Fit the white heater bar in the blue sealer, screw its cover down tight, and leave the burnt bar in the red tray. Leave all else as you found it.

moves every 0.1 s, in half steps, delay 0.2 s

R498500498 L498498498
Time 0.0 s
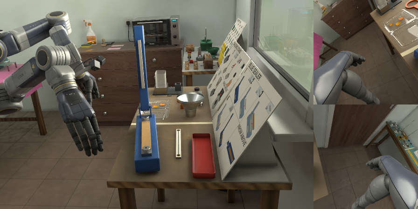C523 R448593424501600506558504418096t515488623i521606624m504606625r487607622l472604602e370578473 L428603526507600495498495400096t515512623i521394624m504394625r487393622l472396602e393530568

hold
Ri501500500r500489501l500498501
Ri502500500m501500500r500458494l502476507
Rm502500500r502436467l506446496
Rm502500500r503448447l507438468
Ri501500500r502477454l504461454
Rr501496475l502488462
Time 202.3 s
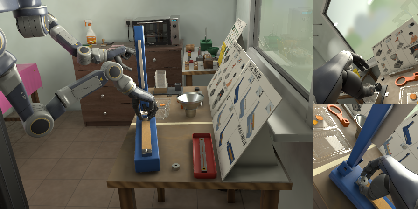C523 R480620515499600500597501524019t514530624i524564625m506564625r490540562l479540556e393596469 L466585596567571521432570478047t515484624i523423626m506422626r490460566l478461559e359531621

R500496498498524500500t499500500i500501500m500501500r500500501l500500501
R500498498498468502500t500499500i500502500m500502500
R500498496500420500500t500498500i500503500m500503500
R498498496500400500500i500502500
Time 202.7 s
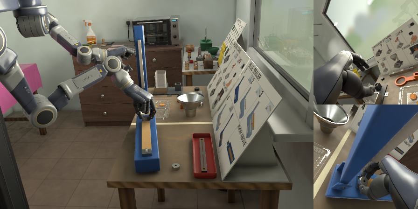C523 R480620516500600500596500473020t514529624i524564625m506564625r491540560l479540554e394592477 L466586596567571521432570478047t515484624i523423626m506422626r490460566l478461559e359531621

R498500496500396500500i500500499
R498500498502396500500t501501500i500497500m500495500r500500505l500499504
R498498498502396500500m500495500e536494499
R500498498502416500500m500495500
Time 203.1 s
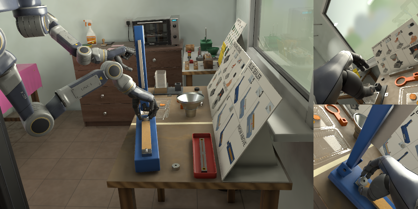C523 R480619515500600499595501531025t514527624i524567625m506567625r491540562l479540555e394596468 L466585595567571521432570479047t515484624i523423626m506422626r490460566l478461559e359531621

R498498498502456500500t500502499i500501500m500499499
Rt500508498i499500500m500498499r499501499l500501499
R496498498t500512497i499497499m500496498r500500497l501500497
Rt500513497i499496499m500495498
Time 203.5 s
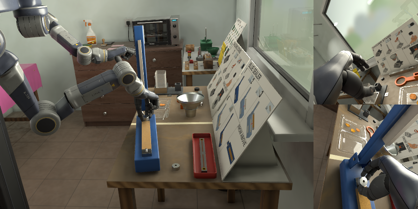C523 R480619515500600500554500584021t516527624i524565625m506563625r491540566l479539559e401595468 L467586596567571521432570478047t515484624i523423626m506422626r490460566l478461559e359531621

R498498500500504500500i500495499m500494498r500500497l501501497
R498498500500510500500m500493498r500500497l501501497
R496498500500532500500r500500497
R496500500500568500500r500500497l500500498
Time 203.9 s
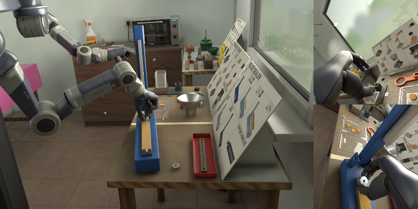C523 R480619515500600500555500584019t515530624i523564625m506564625r491540563l479539556e400595468 L466585595567571521432570479047t515484624i523423626m506422626r490460566l478461559e359531621

R498500500500594500500
R498498498500604500500t503512497i499497499m499493497r500500497l500500498
R498500498500606498500
R498500498500606498500
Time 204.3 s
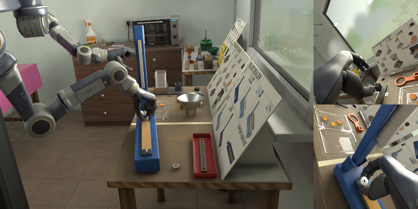C523 R480620515499600500586501550019t513530624i524563625m507564626r491540560l479540554e395596468 L466585595567571521432570479047t515484624i523423626m506422626r490460566l478461559e359531621

R500498498500594498500t504511497r499501499l500501499e506470562
R500498498498554498500
R498498498498518500500
Rr500501499l500501499
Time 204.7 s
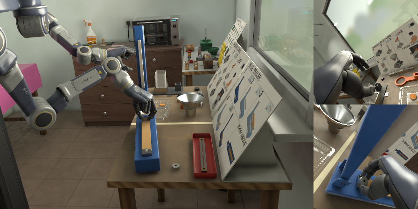C523 R480620516500600501597500476018t513530624i523564625m506564625r490540558l479540552e393593477 L466586596567571521432570478047t515484624i523423626m506422626r490460566l478461559e359531621

hold
R498498496500498500500t504507498i500498499m500495498
R498498496500492500500t501502500i500499500m500499500l500499500
R500498498500474500500t500499500i500501500m500501500r500499501l500499501
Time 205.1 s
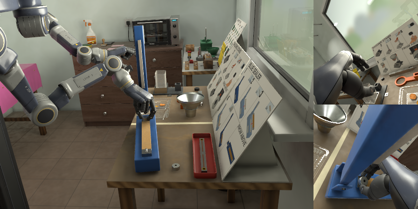C523 R480620516500600500595500469018t513531624i524564625m506564625r490541557l478541551e394592479 L467586595567571521432570479047t515484624i523423626m506422626r490460566l478461559e359531621

R500498498500438500500t499498500i500502500m500503500
R498500498502406500500t500498500i500503500m500503500
R498500496502396500500
R498498496502396500500t502505501i500497501m500495500r500500509l501498508
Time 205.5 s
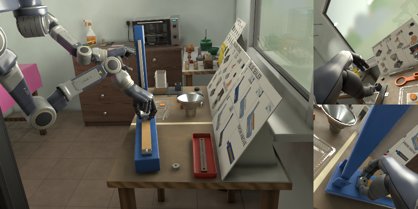C523 R480620516500600499600500494022t513528624i524565625m506566626r490540557l478541552e393594474 L466586596567571521432570478047t515484624i523423626m506422626r490460566l478461559e359531621

R498498498502398500500
R500498500502406500500t502506500i500496500m500494500
R500498500502448500500i499499499m500498499
R498498498502500500500t500510497i499497499m500497498r500500499l500501499
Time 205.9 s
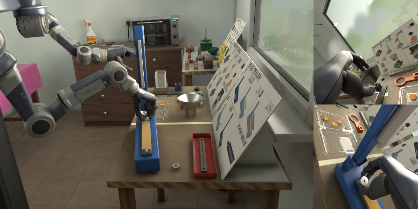C523 R480620515500600499574501567021t514529625i524565626m506565626r490540564l479539558e397596467 L466586595567571521432570479047t515484624i523423626m506422626r490460566l478461559e359531621

R496498498500550500500t499515495i499495498m500496497r500500497l501500497e470506503
R498498498500586500500t499516495m500494498
R500498498500602498500t501514495m500493497r500500497l501500497
R502498498500606498500t504512496i499497499r500500497
